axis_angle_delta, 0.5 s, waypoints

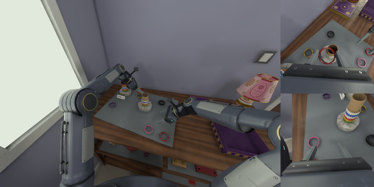R 454 -115 89, 25 60 -76, 93 -38 1, 72. L 638 22 179, 19 -61 -77, -95 -30 0, 57. Base. Camera 59 2 598, 78 3 -62, 3 -100 0

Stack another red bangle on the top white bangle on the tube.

right position: -8.6 -2.3 -3.3; rotation: -0.18 0.16 0.97 1.9
left position: -1.3 -4.0 -1.5; rotation: -0.55 -0.57 0.61 0.8; gripper: 4.7
